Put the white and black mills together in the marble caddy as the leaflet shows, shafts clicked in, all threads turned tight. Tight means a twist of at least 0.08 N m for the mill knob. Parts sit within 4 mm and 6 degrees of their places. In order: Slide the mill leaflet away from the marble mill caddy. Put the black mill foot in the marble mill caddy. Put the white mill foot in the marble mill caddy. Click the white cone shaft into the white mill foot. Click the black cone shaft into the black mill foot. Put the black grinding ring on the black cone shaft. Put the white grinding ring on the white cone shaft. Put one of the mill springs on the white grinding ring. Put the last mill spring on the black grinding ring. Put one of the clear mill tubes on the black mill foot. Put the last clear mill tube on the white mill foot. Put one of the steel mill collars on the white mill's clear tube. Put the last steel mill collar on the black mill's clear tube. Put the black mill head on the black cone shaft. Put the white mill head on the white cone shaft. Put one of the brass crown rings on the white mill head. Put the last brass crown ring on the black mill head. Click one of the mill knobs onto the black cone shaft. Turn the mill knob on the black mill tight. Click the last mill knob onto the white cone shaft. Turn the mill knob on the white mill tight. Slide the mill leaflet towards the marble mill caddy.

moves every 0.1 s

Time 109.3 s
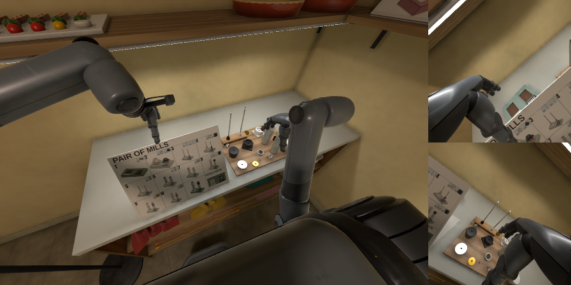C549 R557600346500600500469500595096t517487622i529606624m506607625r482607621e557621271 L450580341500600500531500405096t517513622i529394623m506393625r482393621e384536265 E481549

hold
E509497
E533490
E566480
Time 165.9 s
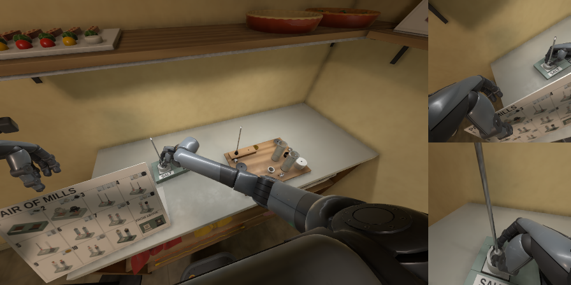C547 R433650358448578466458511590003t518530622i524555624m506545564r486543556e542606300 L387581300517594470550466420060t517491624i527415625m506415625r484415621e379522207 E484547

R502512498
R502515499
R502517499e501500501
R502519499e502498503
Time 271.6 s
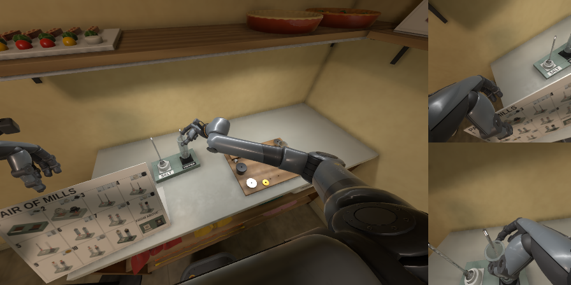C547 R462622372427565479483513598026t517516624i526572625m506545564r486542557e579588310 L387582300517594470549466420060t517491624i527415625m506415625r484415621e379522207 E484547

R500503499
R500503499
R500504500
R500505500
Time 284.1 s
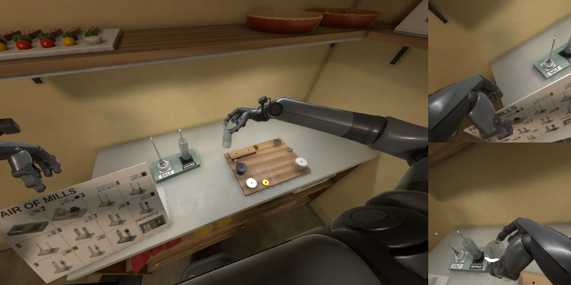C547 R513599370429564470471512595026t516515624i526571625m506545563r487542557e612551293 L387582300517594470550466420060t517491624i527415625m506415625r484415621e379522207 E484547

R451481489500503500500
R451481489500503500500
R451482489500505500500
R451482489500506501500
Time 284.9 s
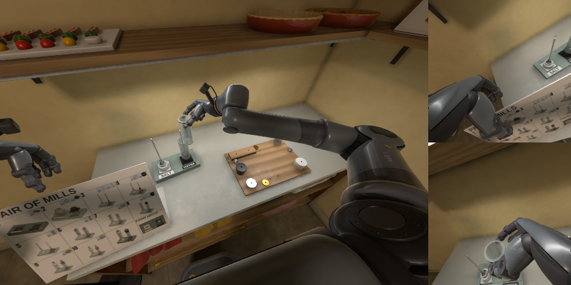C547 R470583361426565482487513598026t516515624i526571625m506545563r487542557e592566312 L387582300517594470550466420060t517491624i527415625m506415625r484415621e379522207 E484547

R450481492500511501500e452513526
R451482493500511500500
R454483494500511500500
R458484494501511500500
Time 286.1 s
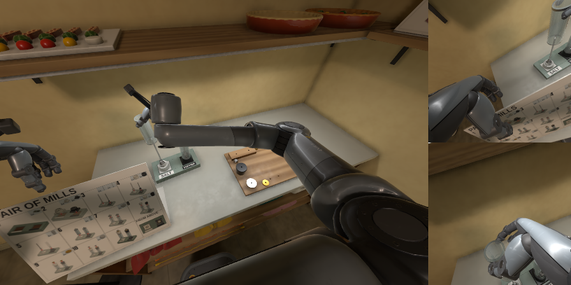C547 R434580357424564505517512598026t516515624i526571625m506545563r487542557e554573325 L388582300517594470549466420060t517491624i527415625m506415625r484415621e379522207 E484547

R501542499e505517493
R501543500e504518492
R500545500e503519491
R500545500e502519490
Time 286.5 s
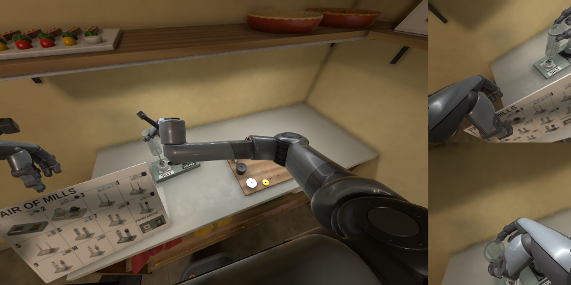C547 R434601357423564505517512598026t516515624i526571625m506545563r487542557e556581321 L388582300517594470549466420060t517491624i527415625m506415625r484415621e379521207 E484547

R501542500e501517490
R501538499e500515491
R501529500
R501519500
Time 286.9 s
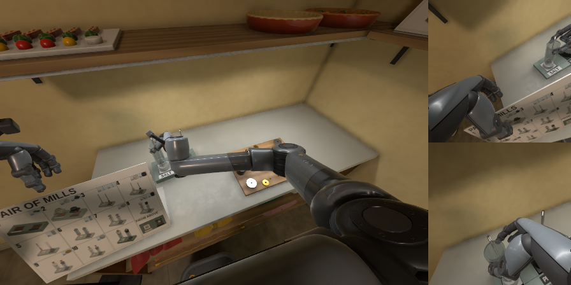C547 R434618357423564505517512598026t516515624i526571625m506545563r487542557e556588317 L387582300517594470550466420060t517491624i527415625m506415625r484415621e379522207 E484547

R500509500
hold
hold
hold
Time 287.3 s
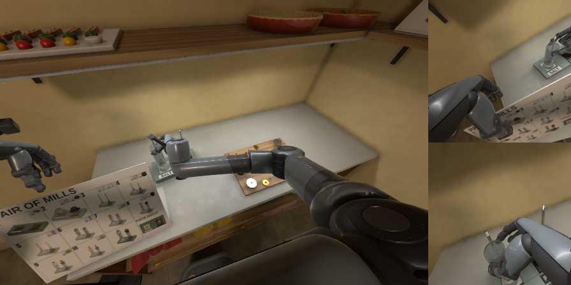C547 R434620357423564505517513598026t516515624i526571625m506545563r487542557e556589316 L388582300517594470549466420060t517491624i527415625m506415625r484415621e379522207 E484547

R501500500
R501502502499500500500
R501503502
R501502501
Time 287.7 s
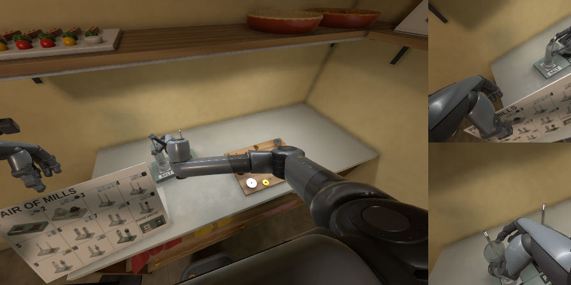C547 R435621358423564504517513598026t516515624i526571625m506545563r487542557e556589316 L387582300517594470549466420060t517491624i527415625m506415625r484415621e379522207 E484547

R501503501
R501503500
R500503499
R500503500
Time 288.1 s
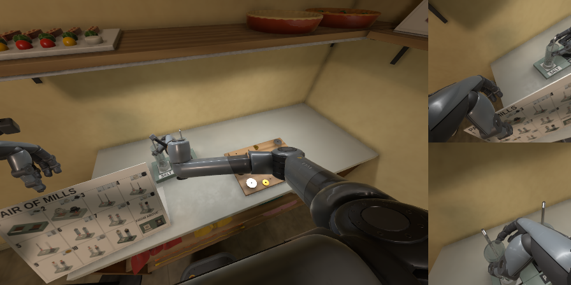C547 R435623358423564505517513598026t516515624i526571625m506545563r487542557e556590316 L387582300517594470549466420060t517491624i527415625m506415625r484415621e379522207 E484547

R500504500
R500504500
R500505500
R501504499
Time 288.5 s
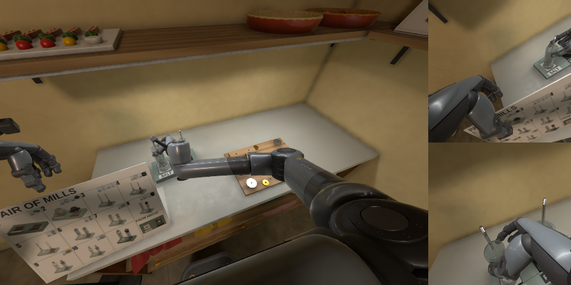C547 R435625358423564504517513598026t516515624i526571625m506545563r487542557e555591315 L388582300517594470549466420060t517491624i527415625m506415625r484415621e379522207 E484547

R501503499
R501504500
R500499500
hold
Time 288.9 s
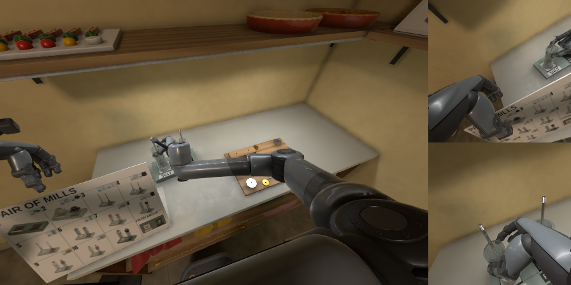C547 R435625358423564505517513598026t517515624i526571625m506545563r487542557e555591315 L387582300517594470550466420060t517491624i527415625m506415625r484415621e379522207 E484547

hold
hold
hold
hold
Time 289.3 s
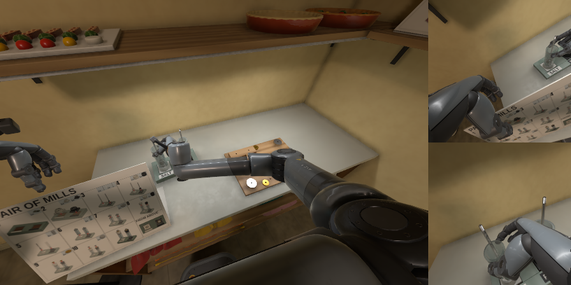C547 R435625358423564505517513598026t517515624i526571625m506545563r487542557e556591315 L387582300517594470549466420060t517491624i527415625m506415625r484415621e379522207 E484547

Rt501507500i499494499r500501500
R500499501t500501500i500499500r500501500
Rt500499500i500501500r500499500
Rt500499500i500501500r500499500
Rt500498500i500502500
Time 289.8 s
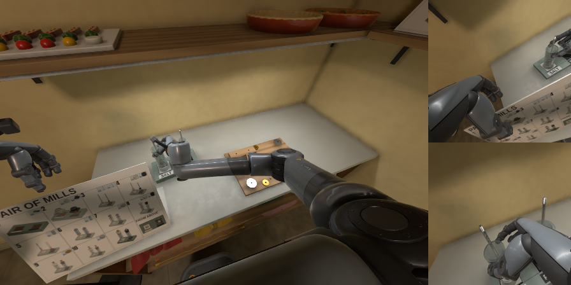C547 R435625358423564504517513598030t516513624i526573625m506545563r487542557e555591315 L387582300517594470549466420060t517491624i527415625m506415625r484415621e379522207 E484547

Rt500498500i500502500
Rt501494500i501509500m500499503r500499503
Ri501510500m500500506r500499505
Rt501497500m500500506r500500506
Rm500500506r500499506
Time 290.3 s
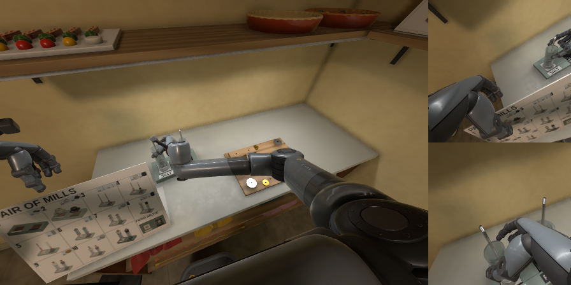C547 R435624358423564505517513598040t517508624i527583625m506544569r487541562e555591315 L387582300517594470549466420060t517491624i527415625m506415625r484415621e379522207 E484547

R501499499t500501500m500500505
R504494499m500500504r500500503
R508489499m500500503
R514485499r500500501
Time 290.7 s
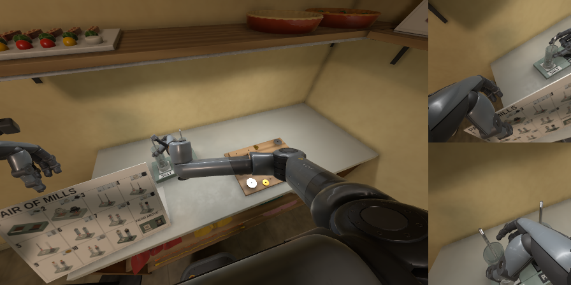C547 R436622358423564505517513598039t517508624i527584625m506544574r487540566e557590315 L388582300517594470549466420060t517491624i527415625m506415625r484415621e379522207 E484547

R519484498500499499500
R525487493500497496500e524487504
R530491488500495493500t499498500i500502500e529483503
R535497487500491491500e535480501
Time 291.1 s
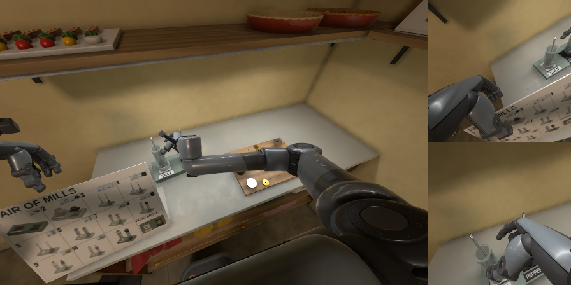C547 R447617355427568502514512598040t517508624i527584625m506544575r487540567e568585316 L388582300517594470549466420060t517491624i527415625m506415625r484415621e379522207 E484547

R539504487500487490500t500499500e540477498
R542509489500485490500e541475494
R542511492501484491500e539473491
R542512494501483492500
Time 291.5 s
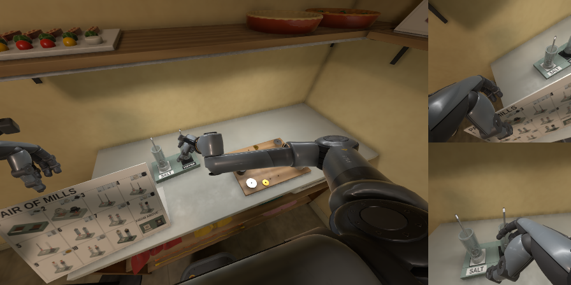C547 R465620349438578488494510599041t517507624i527586625m506544575r487540567e585575314 L387582300517594470550466420060t517491624i527415625m506415625r484415621e379522207 E484547

R542514496501483492500
R541514497502484493500
R542515498503484494500
R543516498503483494500
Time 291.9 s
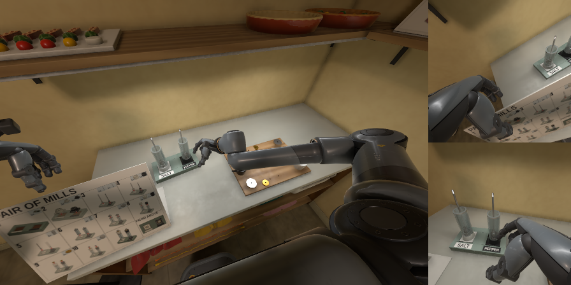C547 R484627347452584477471509595041t517507624i527586625m506544575r487540567e599563308 L387582300517594470549466420060t517491624i527415625m506415625r484415621e379522207 E484547

R543515498503483493500
R544515498504484493500
R545516498505484494500e512470490
R545516497505484494500e509470490
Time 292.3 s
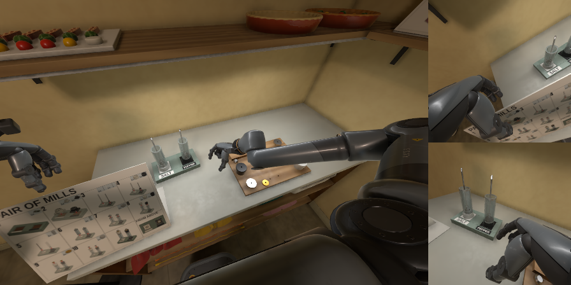C547 R502633346464589472451507587041t517507624i527586625m506544575r487540567e606550302 L387582300517594470549466420060t517491624i527415625m506415625r484415621e379522207 E484547

R546515496505484493500e508475489
R547515494506484493500e506478489
R547515492507485494500e506479488
R547515491508485494500e506479488
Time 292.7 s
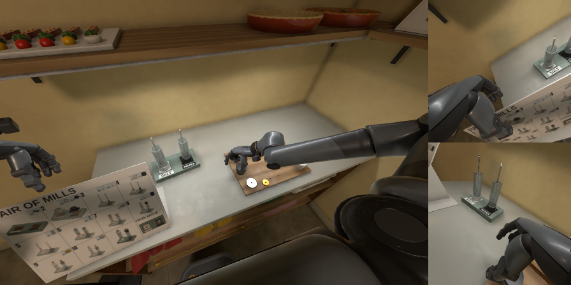C547 R525640344480595475431505572041t517507624i527586625m506544575r487540567e609540297 L388582300517594470549466420060t517491624i527415625m506415625r484415621e379521207 E484547

R546515490508485494500
R541514490507487495500
R533513490506489496500
R522511492504492497500
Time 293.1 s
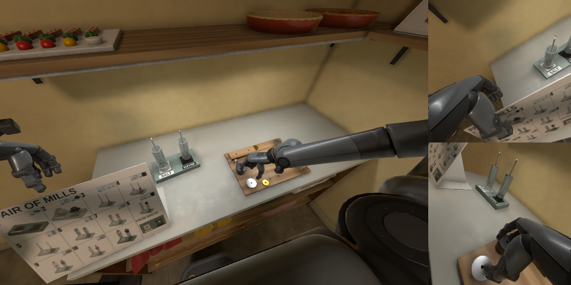C547 R543647340491598483419502558041t517507624i527586625m506544575r487540567e611535292 L387582300517594470550466420060t517491624i527415625m506415625r484415621e379522207 E484547

R511509494502495498500
R505506497
hold
hold
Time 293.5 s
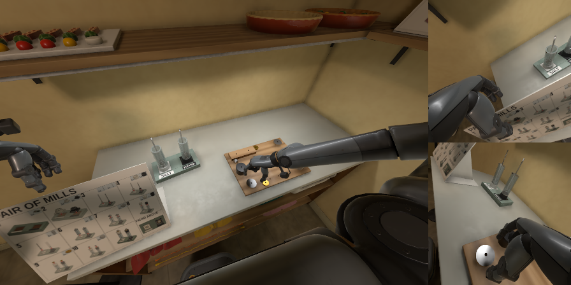C547 R546650338493599485416502555041t517507624i527586625m506544575r487540567e612535292 L387582300517594470549466420060t517491624i527415625m506415625r484415621e379522207 E484547

hold
R498506498t500499500
R497512495t500502500i500497500m500500499r500500499
R497515494t500500499i500499500m500499500r500500501
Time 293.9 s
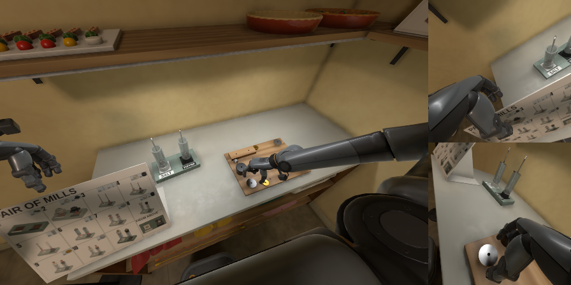C547 R546653337493599484416503554041t517507624i527585625m506544575r487540566e611537293 L387582300517594470549466420060t517491624i527415625m506415625r484415621e379522207 E484547

R497516495t500499500r500500501
R498515496t500504500i500495500m500500499r500500499
R499512497t500504500i500496500m500501500r500500499
R499507498t500503500i500496500
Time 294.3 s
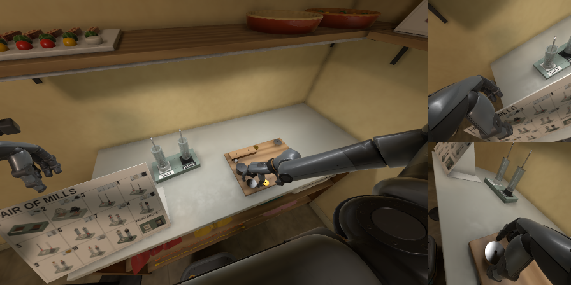C547 R545659335493598484416503554035t517510624i527581625m506544574r487540566e611541295 L387582300517594470549466420060t517491624i527415625m506415625r484415621e379522207 E484547

R500503499t500503500i500495500m500500501r500500501
Rt500503500
Ri500495500
Rt500503500i500494500
Rt500504500i500494500
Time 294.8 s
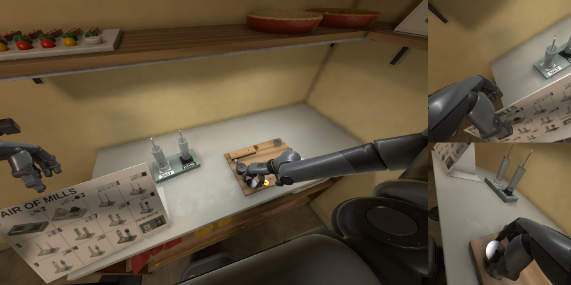C547 R545660335493599484416503555030t517513624i526574625m506544575r487540567e612543294 L387582300517594470550466420060t517491624i527415625m506415625r484415621e379522207 E484547

Rt500501500i500498499
R500500500t500505500i499495499m500500499r500500499
R500499500t500510499i499491498m500500497r500500497
R498493501t501511499i499490498e497492503
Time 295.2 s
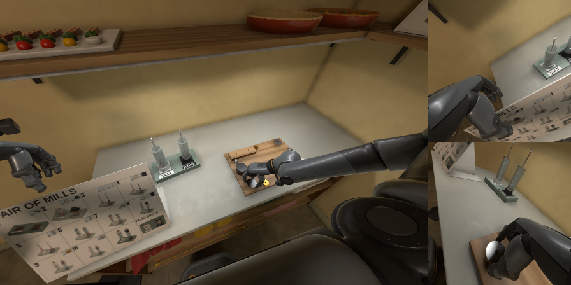C547 R545660335493599484416503555028t516514624i526573625m506544574r487540566e612543294 L387582300517594470550466420060t517491624i527415625m506415625r484415621e379522207 E484547

R495486502t501512499i499489498m500500497r500500497e497488502
R484482506t502512499m500500497r500500497e500496499
R473481509499501500500m500500497r500500497e500505501
R464480512499502500500m500500497r500500497e497508507
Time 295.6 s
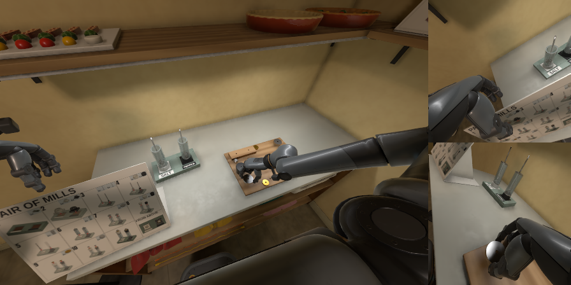C547 R538652338493598484417503555027t516515624i526573625m506544570r487540562e611541294 L388582300517594470549466420060t517491624i527415625m506415625r484415621e379522207 E484547

R457480516500502500500e493511513
R454479516500502500500i499488498m500500497r500501497e488510518
R454477514500502500500
R454475513m500500497r500501498
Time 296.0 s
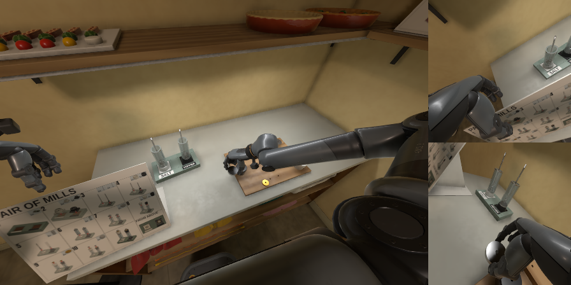C547 R521644344493598484418504557027t516515624i526573625m506544567r487541559e606545301 L387582300517594470549466420060t517491624i527415625m506415625r484415621e379522207 E484547

R456475511500501501500
R456472511500502501500
R457471510t503511498m500501498r500501499
R457470508500502501500
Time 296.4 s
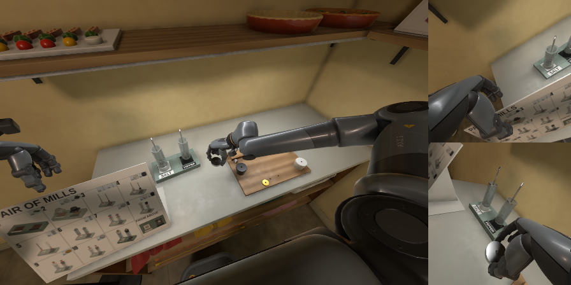C547 R501633349492598484419503559027t516515624i526573625m506544565r487541557e598547310 L387582300517594470550466420060t517491624i527415625m506415625r484415621e379522207 E484547

R457469507500503501500
R458469507500503500500e473495519
R459468507500504500500
R459468507501505500500
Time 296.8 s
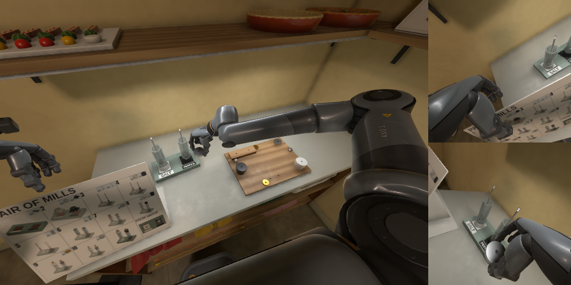C547 R483619352491598484422503562028t517514623i526572625m506545563r486542557e587545319 L388582300517594470549466420060t517491624i527415625m506415625r484415621e379522207 E484547

R458468509501505500500
R458470510500506501500
R457471511500508501500
R457474513501509500500e459492513
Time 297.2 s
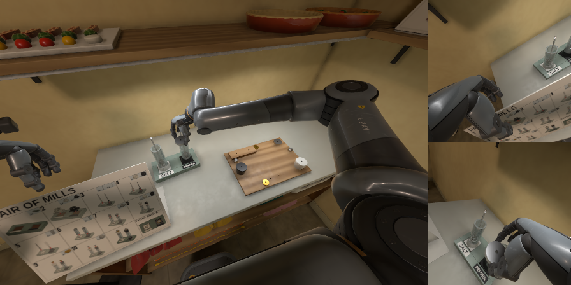C547 R462604357489598485429503570028t517514623i526572625m506545563r486542557e572543326 L387581300517594470550466420060t517491624i527415625m506415625r484415621e379521207 E484547

R457478515501508500500
R460483516501507500500
R465488514501507500500
R475494509501505500500
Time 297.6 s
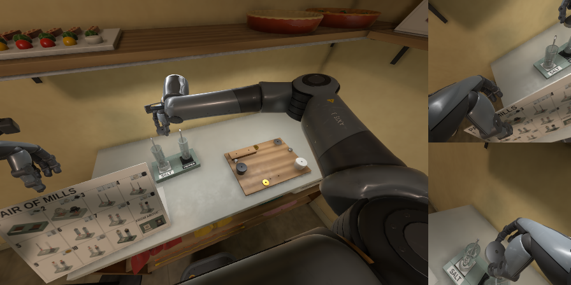C547 R444597364489599487438503578028t517514623i526572625m506545563r486542557e554542329 L388582300517594470550466420060t517491624i527415625m506415625r484415621e379522207 E484547

R484498504500503500500
R493499501
R498499500501500501500
hold
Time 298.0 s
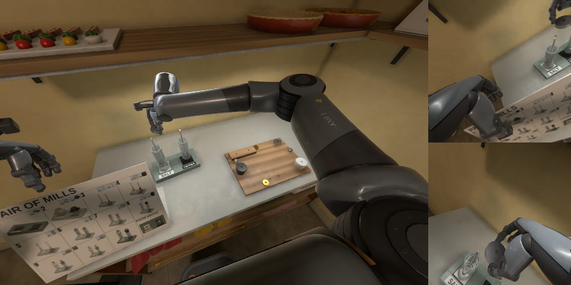C547 R439596365488599488440503580028t517514623i526572625m506545563r486542557e549542330 L388582300517594470549466420060t517491624i527415625m506415625r484415621e379522207 E484547

hold
hold
hold
R500500498
R498500497
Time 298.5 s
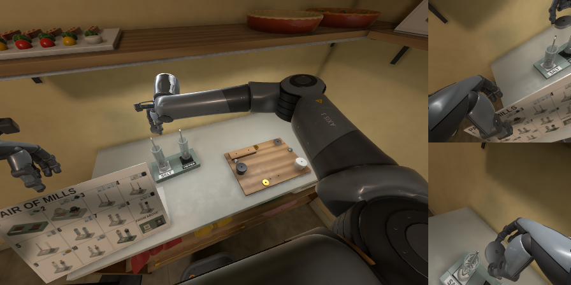C547 R439597365488599488440502580028t517514623i526572625m506545563r486542557e549542330 L388582300517594470549466420060t517491624i527415625m506415625r484415621e379522207 E484547

R497500496
R496500496
R496500496
R497500496
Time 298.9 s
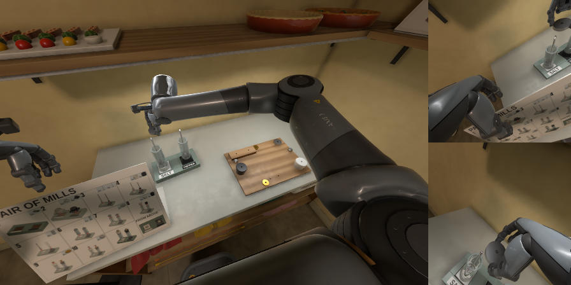C547 R438597363488599488440503580028t517514623i526572625m506545563r486542557e548542330 L387582300517594470550466420060t517491624i527415625m506415625r484415621e379522207 E484547

R497501495
R496501495
R496500495
R496500496e495497500
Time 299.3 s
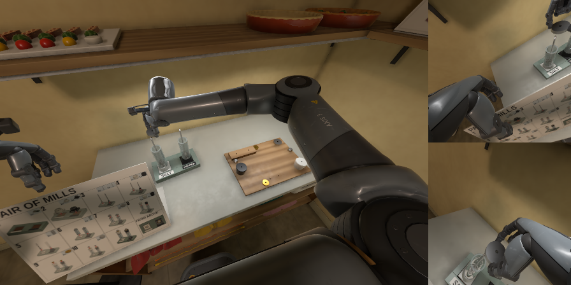C547 R436597361488599488440503580028t517514623i526572625m506545563r486542557e546543330 L387582300517594470549466420060t517491624i527415625m506415625r484415621e379522207 E484547

R496500496
R497501496
R497502495
R497500495
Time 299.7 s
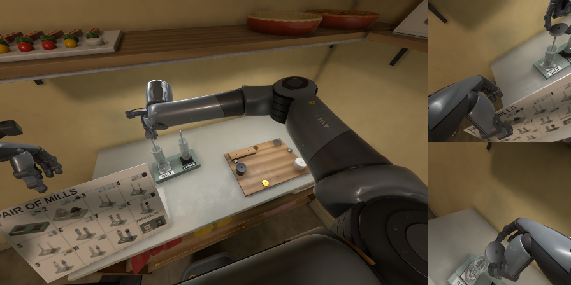C547 R435599360488599488440502580028t517514623i526572625m506545563r486542557e545543330 L388583300517594470549466420060t517491624i527415625m506415625r484415621e379522207 E484547

R497500496
R497501497
R499502498
R500502500
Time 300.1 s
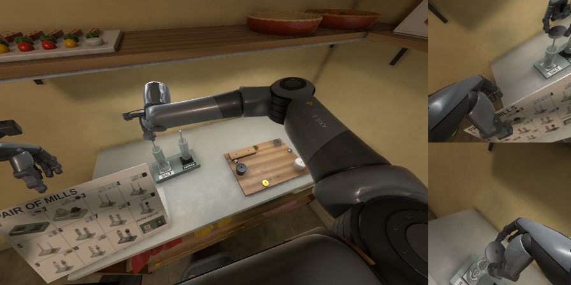C547 R433599358488599488440502580028t517514623i526572625m506545563r486542557e544544330 L388583300517594470549466420060t517491624i527415625m506415625r484415621e379522207 E484547

R501503500
R501503500
R500503500
R500504500
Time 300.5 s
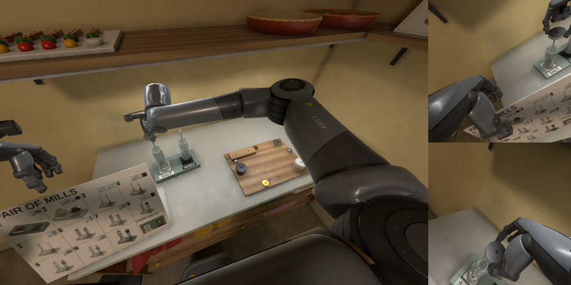C547 R433601358488599488440502580028t517514623i526572625m506545563r486542557e544545329 L387583300517594470550466420060t517491624i527415625m506415625r484415621e379522207 E484547

R500505500
R500505500
R500505500
R501505500
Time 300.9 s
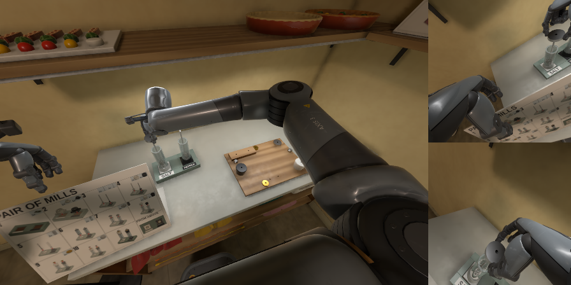C547 R433603358488599488440503580028t517514623i526572625m506545563r486542557e544546329 L387583300517594470549466420060t517491624i527415625m506415625r484415621e379522207 E484547

R501505500
R500505500
R500505499
R500505499
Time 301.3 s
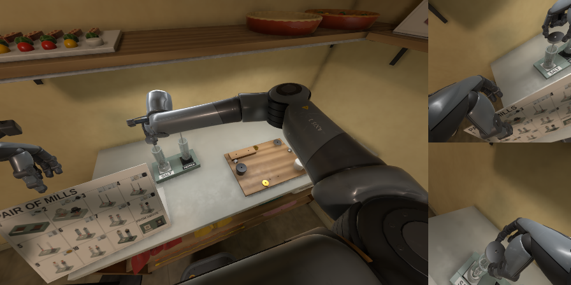C547 R433606358488599488440503580028t517514623i526572625m506545563r486542557e544547329 L387583300517594470550466420060t517491624i527415625m506415625r484415621e379522207 E484547

R500505500
R500506500
R500506499
R500505499
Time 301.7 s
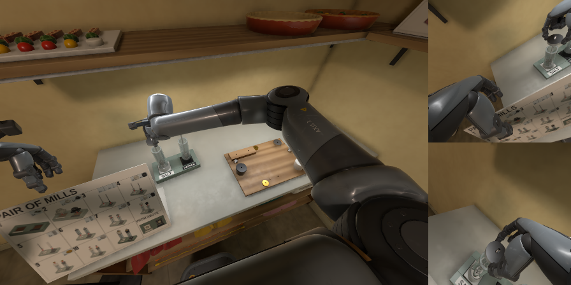C547 R433608358488599488440503580028t517514623i526572625m506545563r486542557e544549329 L387583300517594470549466420060t517491624i527415625m506415625r484415621e379522207 E484547

R500505500
R500505500
R500505500
R500505500e499498500
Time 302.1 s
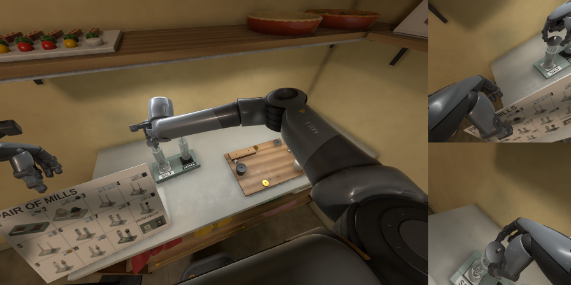C547 R433611358488599488440502580028t517514623i526572625m506545563r486542557e543550329 L387583300517594470549466420060t517491624i527415625m506415625r484415621e379522207 E484547

R500506500e499499500
R500505500
R500505500
R500505500
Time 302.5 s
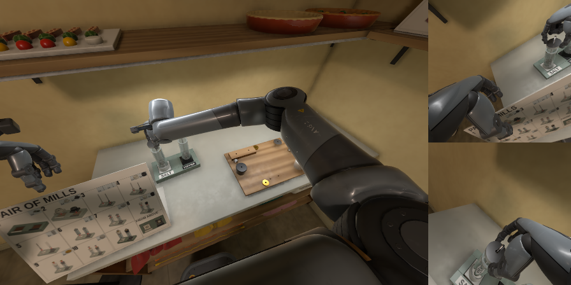C547 R433612358488599488440502580028t517514623i526572625m506545563r486542557e543550329 L388582300517594470549466420060t517491624i527415625m506415625r484415621e379522207 E484547

R500505500
R500505500
R500506500
R500506500
